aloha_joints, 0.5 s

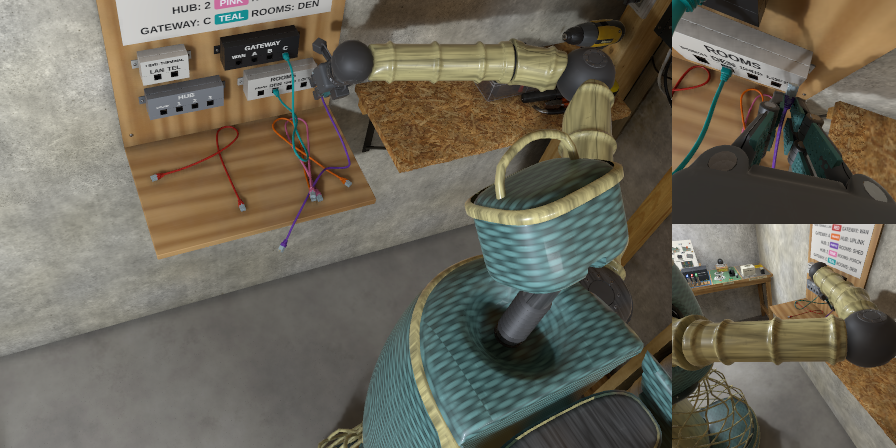R joints 98 41 83 108 63 78 75, 833 -125 1074, 54 -6 -84, -8 -100 2, 12. Torso joints 693. Base. Camera -175 522 2260, 45 -35 -82, -46 -88 12
[1.705, 0.717, 1.455, 1.885, 1.094, 1.360, 1.307, 0.10, 0.693, 0.000, 0.000, 0.000]

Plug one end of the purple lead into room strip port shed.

[1.619, 0.707, 1.411, 1.862, 0.984, 1.285, 1.379, 0.00, 0.690, 0.000, 0.000, 0.000]
